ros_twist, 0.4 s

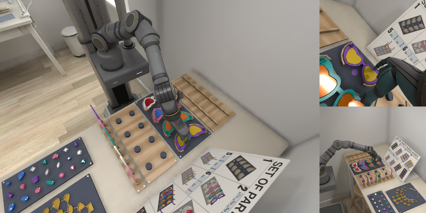R 649 70 859, -9 -1 -100, 99 10 -9, 44, tips 13 2 100, 12 80 101, 5 37 60. Base. Camera 830 -128 1434, -50 29 -82, 52 85 -2

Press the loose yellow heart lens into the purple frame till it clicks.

twist: {linear: {x: -0.018, y: -0.005, z: 0.004}, angular: {x: 0.01, y: 0.07, z: -0.01}}
gripper: {position: 0.047}
thumb: {thumb_x: 0.001, thumb_y: -0.003, thumb_z: 0.000}
index: {index_x: 0.001, index_y: 0.002, index_z: 0.002}
middle: {middle_x: 0.000, middle_y: 0.000, middle_z: 0.003}
cmd_vel: {linear: {x: 0.000, y: 0.000}, angular: {z: 0.000}}
